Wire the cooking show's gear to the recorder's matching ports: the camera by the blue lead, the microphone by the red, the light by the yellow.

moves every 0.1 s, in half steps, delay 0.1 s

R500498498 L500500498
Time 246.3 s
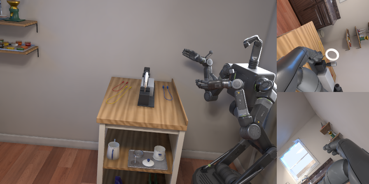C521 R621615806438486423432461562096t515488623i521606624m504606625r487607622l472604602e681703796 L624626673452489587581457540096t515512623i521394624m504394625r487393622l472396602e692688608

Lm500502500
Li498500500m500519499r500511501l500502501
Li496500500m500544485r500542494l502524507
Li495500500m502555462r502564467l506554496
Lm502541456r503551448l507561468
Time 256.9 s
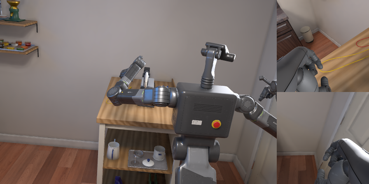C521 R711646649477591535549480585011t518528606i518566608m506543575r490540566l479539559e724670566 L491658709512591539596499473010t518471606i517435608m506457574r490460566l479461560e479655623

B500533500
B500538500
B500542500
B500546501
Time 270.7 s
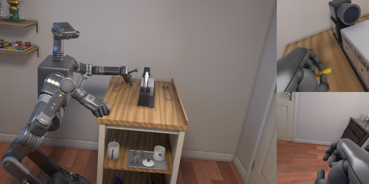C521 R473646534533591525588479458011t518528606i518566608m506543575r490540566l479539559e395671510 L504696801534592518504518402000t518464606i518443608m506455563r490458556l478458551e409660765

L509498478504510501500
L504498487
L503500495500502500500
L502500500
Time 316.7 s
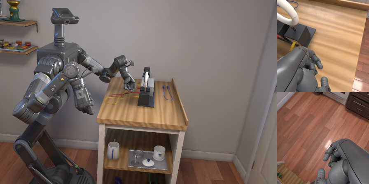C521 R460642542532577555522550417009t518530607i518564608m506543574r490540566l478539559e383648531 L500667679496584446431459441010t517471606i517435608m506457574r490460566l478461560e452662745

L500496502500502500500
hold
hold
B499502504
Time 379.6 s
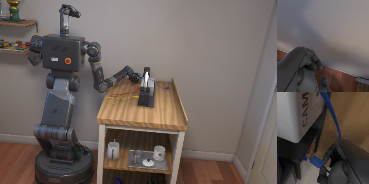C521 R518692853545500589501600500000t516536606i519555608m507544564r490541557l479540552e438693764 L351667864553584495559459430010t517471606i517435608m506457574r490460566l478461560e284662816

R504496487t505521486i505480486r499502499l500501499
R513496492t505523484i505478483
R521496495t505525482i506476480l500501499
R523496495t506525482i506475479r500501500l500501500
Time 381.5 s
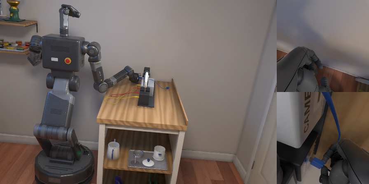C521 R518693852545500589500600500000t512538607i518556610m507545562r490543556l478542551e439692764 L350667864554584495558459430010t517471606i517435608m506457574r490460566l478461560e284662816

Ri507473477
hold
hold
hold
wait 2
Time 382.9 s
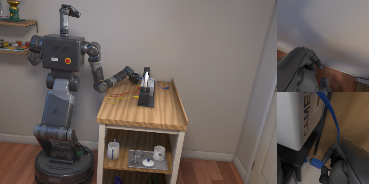C521 R518693851545500589500600500000t512538607i518556610m507545562r490543556l478542551e439693762 L350667864554584495558459430010t517471606i517435608m506457574r490460566l478461560e284662816

hold
hold
hold
hold
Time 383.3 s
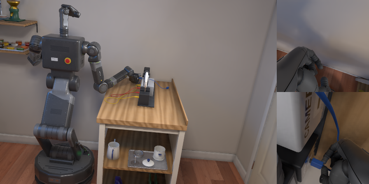C521 R519693851545500589500600500000t512538607i518556610m507545562r490543556l478542551e440692762 L350667864554584495558459430010t517471606i517435608m506457574r490460566l478461560e284662816

hold
R515496492
hold
hold
hold
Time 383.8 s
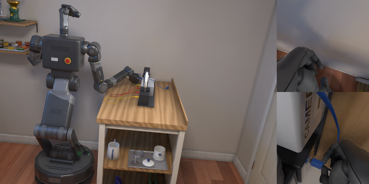C521 R519693850545500589500600500000t512538607i518556610m507545562r490543556l478542551e440692761 L350667864554584495558459430010t517471606i517435608m506457574r490460566l478461560e284662816

hold
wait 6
R519496493
R521496493
R525494492
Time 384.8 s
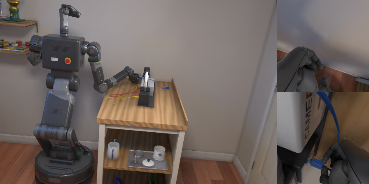C521 R519693851545500590500600500000t511538606i518556610m507545562r490543556l478542551e440692762 L350667864554584495558459430010t517471606i517435608m506457574r490460566l478461560e284662816

R527494490
hold
R525494490
hold
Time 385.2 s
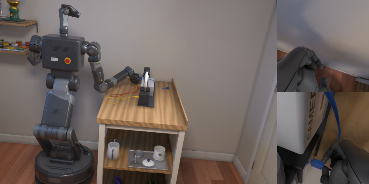C521 R519693851544500590500600500000t510538606i518556610m507545562r490543556l478542551e441692762 L350667864554584495558459430010t517471606i517435608m506457574r490460566l478461560e284662816

hold
hold
hold
hold
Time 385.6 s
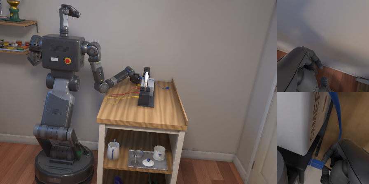C521 R520693850545500589500600500000t510539606i518557610m507545562r490543556l478542551e441692762 L350667864554584495558459430010t517471606i517435608m506457574r490460566l478461560e284662816

hold
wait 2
R508496497i507473478m500500501
R498496502t510516489i504482486m500499504r500499502l501499502
R496498503t507501497i501498495m500499508r500499504l501497504
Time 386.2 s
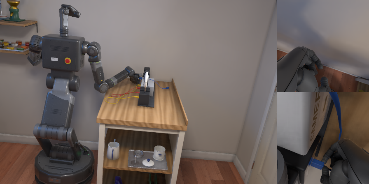C521 R520693850545500589500600500000t510538606i518556610m507545563r490543556l478542551e440692762 L350667864554584495558459430010t517471606i517435608m506457574r490460566l478461560e284662816

R496498499t505491500i499508498m500500508r500498508l500499505
R484498486500510500500t506490501i499510498m500500506l500499504
R466498473500518500500t506489502i498510500m500500505
R444494460502520500500t503495501i499504500r500500502l500500502e424512479 L499502494498500498500
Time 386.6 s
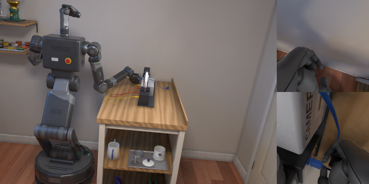C521 R518693849549500587500600500009t516530606i518564607m507544572r490540564l478540556e434693762 L351667864553584495558459430010t517471606i517435608m506457574r490460566l478461560e284662816

R431488445504516499500t501500500r500500502e439512438 L498508488495502495500e483496494
R422476433510498499500t499502500m499500501l501500502e466508390 L496522474488504490500e464492487
R418464421514476500500l501500501e484498363 L496532460482506484500e448490479
R415454415514460500500e499486353 L497540452477508481500e443490472
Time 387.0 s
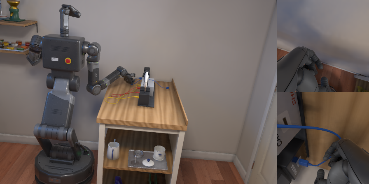C521 R504689837553496585501600505011t518528607i517566607m506544574r490540566l478540559e425695743 L351670860557581489555452432010t517471606i517435608m506457574r490460566l478461560e278661814

R420454421508454501500i500500501l500499501e516472356 L497540452475508481500e445488472
R500498498500500500500 L500498498500500500500
hold
Ri500499500 L501502504
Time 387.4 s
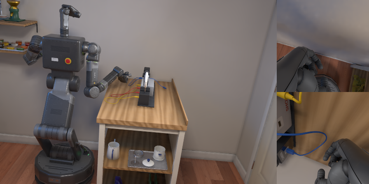C521 R496685829543492590500600509011t517529607i517566608m506544574r490540566l478539559e425694735 L351673855561577483551446433010t517471606i517435608m506457574r490460566l478461560e275661812

hold
hold
R498498498 L504496497i500499500
R488490488500492500500 L518498499t500505500i500496500e506490513
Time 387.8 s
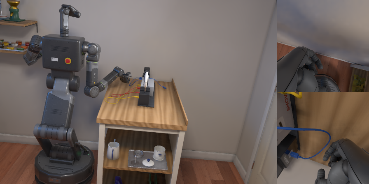C521 R497686831544493590500600508010t517529607i518565608m506544574r490540566l478539560e425694735 L351673856561577483551445433010t517471606i517435608m506457574r490460566l478461560e276661812

R476480473500482500500 L537500503e512480525
R500500500500500500500 L500500502
L500500500
R506506515
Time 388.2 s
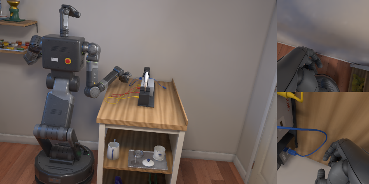C521 R496685829541492591500600509011t517529607i518565608m506544574r490540566l478539560e425694734 L353673855561577483551445433017t517476606i517431608m506457574r490460566l478461560e276660813

hold
hold
hold
Le510512497
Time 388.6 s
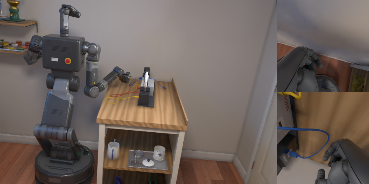C521 R496685830542493590500600508011t517529607i518565608m506544574r490540566l478539560e425694734 L353673856561577483551445433017t517476606i517431608m506457574r490460566l478461560e276660813

Le525528490
Le536538487
Le536536487
hold
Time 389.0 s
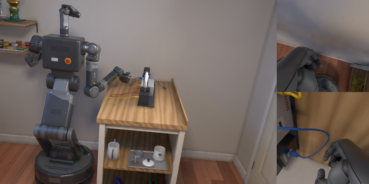C521 R496685830542493590500600508011t517529607i518565608m506544574r490540566l478539560e425693734 L353673855561577483551445433017t517476606i517431608m506457574r490460566l478461560e282667811

hold
hold
R488490488500492500500 L508502501
R476480473500482500500 L516504502e503494508
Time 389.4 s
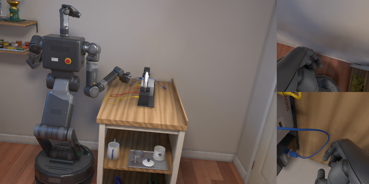C521 R496685830542493591500600508011t517529607i518565608m506544574r490540566l478539560e426693732 L353673855561577483551445433017t517476606i517431608m506457574r490460566l478461560e283668811

R466472462498472498500 L524508501e498486512
R460466459494464499500 L528510498e494482515
R457462470490456497500 L528512496500502500500e492482513
R457462482485450494500 L526514496500504498500e492484511
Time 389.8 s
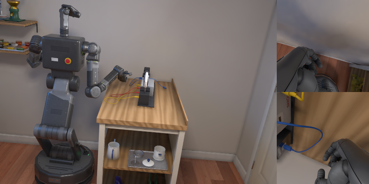C521 R487680822521495598499600505011t517529607i518565608m506544574r490540566l478539560e435688719 L358676855561577483551445433017t517476606i517431608m506457574r490460566l478461560e283664813

R460464492480448491500 L522516497500506498500e493488507
R463464497480448489500 L520518495500506500500e497494505
R464464501480448489500 L518518495502504500500e502500502
R464466505480448487500 L517518493502504500500
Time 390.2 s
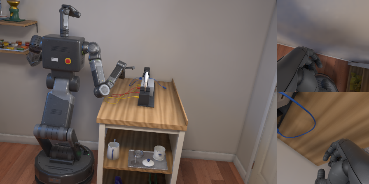C521 R478673820485508599506600493011t517529607i518565608m506544574r490540566l478539560e456680715 L363679854561577481548445431017t517476606i517431608m506457574r490460566l478461560e282663815

R466466505482448484500 L517516493500506500500
R467464507483450482500 L517516493500506500500
R467466507485450482500 L517516493502506498500
R465466507487450480500 L515518494
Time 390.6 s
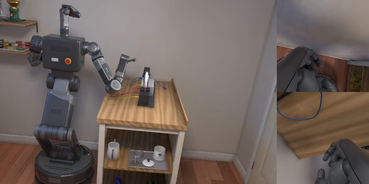C521 R470667821454524585521596484011t517529607i518565608m506544574r490540566l478539560e475671720 L367683852560577479545446429017t517476606i517431608m506457574r490460566l478461560e284665814

R464466505489450479500 L513516494500504500500
R466466505489450479500 L515516494500506500500
R468468505491454479500 L516516496
R471470506495458480500 L514514496502504500500
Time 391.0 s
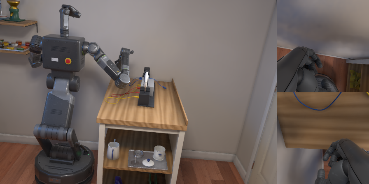C521 R462661821432539561541591487011t517529607i518565608m506544574r490540566l478539560e489659729 L371686851559577477542446427017t517476606i517431608m506457574r490460566l478461560e286666814

R473474506496464484500 L509512495502504500500
R478480503496472486500 L507508495
R488488502499486492500 L504504497
hold
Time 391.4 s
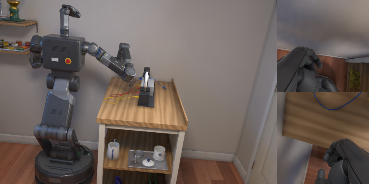C521 R457656821424549543553585495010t517529607i518565608m506544574r490540566l478539560e496650735 L373689850559577477541447426017t517476606i517431608m506457574r490460566l478461560e287667813

hold
R498498500500500500500
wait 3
R496498503 L496498501
hold
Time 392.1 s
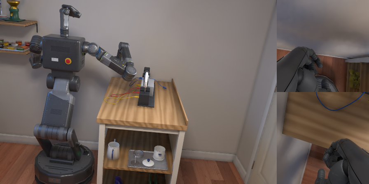C521 R457656821424549543553585496010t517529607i518565608m506544574r490540566l478539560e496650736 L373689850559577477541447426017t517476606i517431608m506457574r490460566l478461560e287667813

hold
L498498500
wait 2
B500500499
B500500496
B501500491
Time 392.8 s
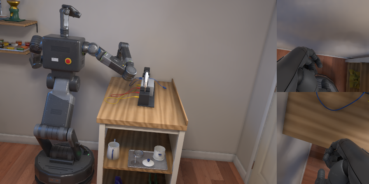C521 R457656821424549543553585496010t517529607i518565608m506544574r490540566l478539560e496650735 L373689850559577477541447426017t517476606i517431608m506457574r490460566l478461560e287667813

B501499486
B501499481
B501499476
B501499471
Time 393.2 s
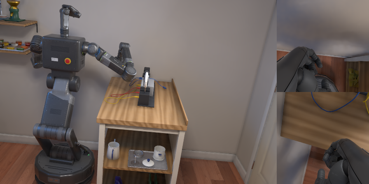C521 R461656817426549547553585493010t517529607i518565608m506544574r490540566l478539560e495650728 L378689850558577474537447424017t517476606i517431608m506457574r490460566l478461560e291667818

B502498467
B502498462
B502498458
B503498454
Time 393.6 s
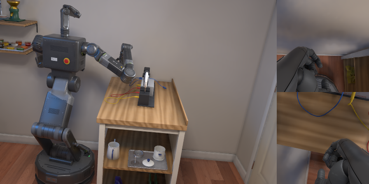C521 R468656807432549554552585488010t517529607i518565608m506544574r490540566l478539560e493650715 L390689849555577468529447420017t517476606i517431608m506457574r490460566l478461560e300667827

B503498451
B503498446
B503498442
B503497439
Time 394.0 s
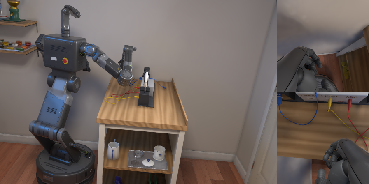C521 R477656792441549564549585480010t517529607i518565608m506544574r490540566l478539560e487650696 L406689846549577460516447417017t517476606i517431608m506457574r490460566l478461560e315667839

B503497435
B504497432
B504497429
B504496427
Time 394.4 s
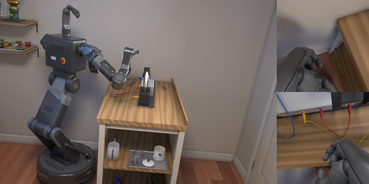C521 R485656771455549575544585471010t517529607i518565608m506544574r490540566l478539560e475650675 L425689838540577451499447415017t517476606i517431608m506457574r490460566l478461560e335667849

B504496424
B504497422
B504497420
B504496418
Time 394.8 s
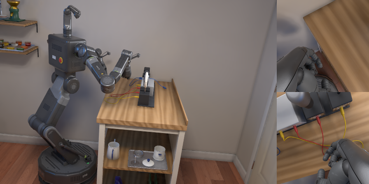C521 R488656745474549583536585461010t517529607i518565608m506544574r490540566l478539560e455650653 L446689824527577443479447418017t517476606i517431608m506457574r490460566l478461560e362667856

B504496418
B504496416
B505496416
B505496414
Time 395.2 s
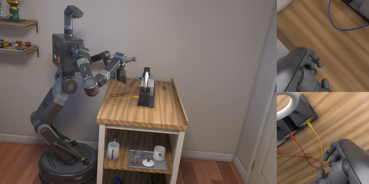C521 R484656717495549587525585453010t517529607i518565608m506544574r490540566l478539560e430650636 L464689803512577438459447426017t517476606i517431608m506457574r490460566l478461560e390667856

B504496414
B504496415
R498498502 B505496414
B505496415
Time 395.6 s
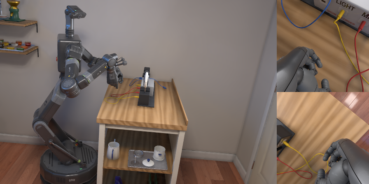C521 R473656689518549585512585448010t517529607i518565608m506544574r490540566l478539560e400650626 L476689778495577437441447439017t517476606i517431608m506457574r490460566l478461560e419667848

B504496415
B504496416
B504496419
B504497419
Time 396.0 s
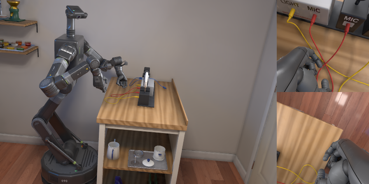C521 R459656669537549579500585447010t517529607i518565608m506544574r490540566l478539560e376650624 L481689755481577439429447454017t517476606i517431608m506457574r490460566l478461560e438667838

B504497422
B504497424
B504496425
B504496428
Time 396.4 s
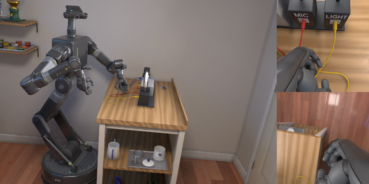C521 R435656650557549566486585449010t517529607i518565608m506544574r490540566l478539560e341650629 L480689726466577447419447475017t517476606i517431608m506457574r490460566l478461560e463667815

B504497432
B504497435
B503497438
B503498440
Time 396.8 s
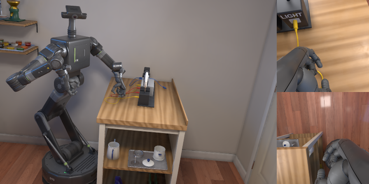C521 R415656639569549553475585453010t517529607i518565608m506544574r490540566l478539560e318650638 L474689705455577455416447492017t517476606i517431608m506457574r490460566l478461560e476667796

B503498444
B503498449
B502498453
B502498456
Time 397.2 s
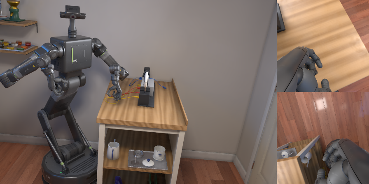C521 R397656634577549541468585458010t517529607i518565608m506544574r490540566l478539560e302650649 L467689689448577463416447506017t517476606i517431608m506457574r490460566l478461560e483667780

B502498461
B502498465
B502499470
B502499475
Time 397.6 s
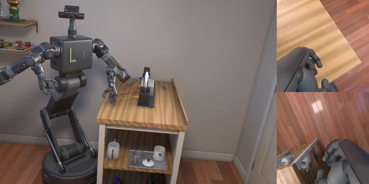C521 R384656633581549531463585462010t517529607i518565608m506544574r490540566l478539560e292650658 L459689679445577469417447516017t517476606i517431608m506457574r490460566l478461560e486667768

B501499479
B501499484
B501500489
B500500494
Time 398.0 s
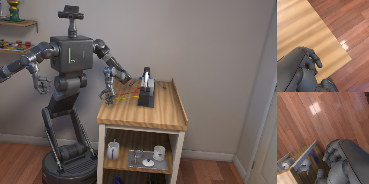C521 R377656632583549526461585464010t517529607i518565608m506544574r490540566l478539560e288650662 L456689674443577473418447521017t517476606i517431608m506457574r490460566l478461560e487667762

hold
hold
hold
hold
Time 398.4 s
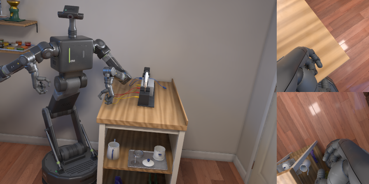C521 R376656632583549526461585464010t517529607i518565608m506544574r490540566l478539560e287650662 L455689674443577473418447521017t517476606i517431608m506457574r490460566l478461560e487667762

L513494518500494498500
L526490537501488496500
L539486559501482494500
L549482574503476493500
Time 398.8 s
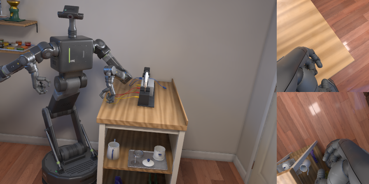C521 R376656632583549526461585464010t517529607i518565608m506544574r490540566l478539560e287650662 L460687680447579469415449515017t517476606i517431608m506457574r490460566l478461560e489667768

L560478590505472491500e527482573
L565474600506468489500e541456585
L570472605506466489500e552428596
L572472605507464491500e542424597
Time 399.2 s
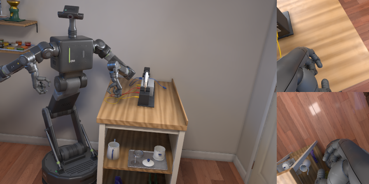C521 R376656632583549526461585464010t517529607i518565608m506544574r490540566l478539560e287650662 L473682700461583461411455493017t517476606i517431608m506457574r490460566l478461560e497659785

L572474607509464493500e524438598
L570474605509466493500e508444594
L569474603509466491500e502438597
L569474603511464492500
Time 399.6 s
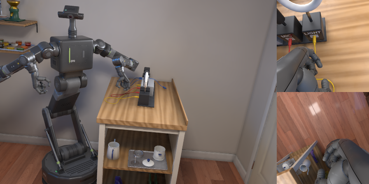C521 R377656633583549526461585464010t517529607i518565608m506544574r490540566l478539560e287650663 L488677721476588458413462469017t517476606i517431608m506457574r490460566l478461560e500646806

L572472605511464492500
L570472605511464494500
L569474603513464494500
L571474601514464496500
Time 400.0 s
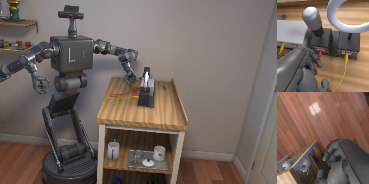C521 R377656633583549526461585464010t517529607i518565608m506544574r490540566l478539560e287650663 L503672744492592461423469444017t517476606i517431608m506457574r490460566l478461560e497627825

L571474599512466496500
L571474601512464496500
L573478601514464498500
L577484598514464498500e465430525
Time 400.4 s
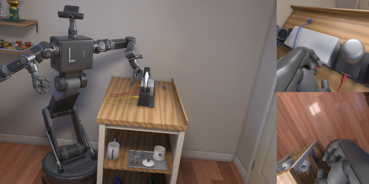C521 R376656633583549526461585464010t517529607i518565608m506544574r490540566l478539560e287650663 L518667765503595468440476424017t517476606i517431608m506457574r490460566l478461560e488604837

L584492595514464500500e476458516
L588498592512464500500e485480510
L592506588512464500500
L593512584512464500500
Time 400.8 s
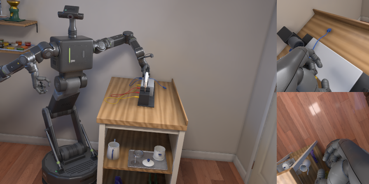C521 R377656633583549526461585464010t517529607i518565608m506544574r490540566l478539560e287650662 L536666785510597478461483409017t517476606i517431608m506457574r490460566l478461560e485598839

L596522579514466502500
L599526573512466502500
L601532568512468502500
L603536568512468502500
